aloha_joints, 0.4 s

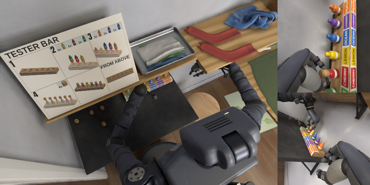R joints 1 52 6 81 118 -74 -73, 469 -386 73, 16 50 -85, 52 69 50, 10, tips 15 29 124, 15 65 125, 6 43 74, -10 40 66, -21 39 60. L joints 39 8 -49 96 12 -78 -5, 578 -14 75, 33 28 -90, -64 76 0, 8, tips 15 -30 124, 16 -62 126, 6 -45 63, -11 -43 56, -22 -42 51. Torso joints 672. Base. Camera 98 219 1085, 38 -20 -90, -47 -88 0
[0.684, 0.139, -0.860, 1.675, 0.214, -1.354, -0.082, 0.08, 0.015, -0.030, 0.124, 0.016, -0.062, 0.126, 0.006, -0.045, 0.063, -0.011, -0.043, 0.056, -0.022, -0.042, 0.051, 0.026, 0.914, 0.111, 1.410, 2.062, -1.296, -1.277, 0.11, 0.015, 0.029, 0.124, 0.015, 0.065, 0.125, 0.006, 0.043, 0.074, -0.010, 0.040, 0.066, -0.021, 0.039, 0.060, 0.672, 0.000, 0.000, 0.000]

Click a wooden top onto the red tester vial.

[0.680, 0.141, -0.861, 1.665, 0.215, -1.344, -0.084, 0.00, 0.019, -0.052, 0.116, 0.019, -0.040, 0.117, 0.006, -0.045, 0.063, -0.011, -0.043, 0.055, -0.021, -0.042, 0.051, 0.030, 0.913, 0.107, 1.407, 2.061, -1.297, -1.277, 0.11, 0.015, 0.029, 0.124, 0.015, 0.064, 0.125, 0.006, 0.044, 0.074, -0.010, 0.040, 0.066, -0.021, 0.039, 0.060, 0.671, 0.000, 0.000, 0.000]
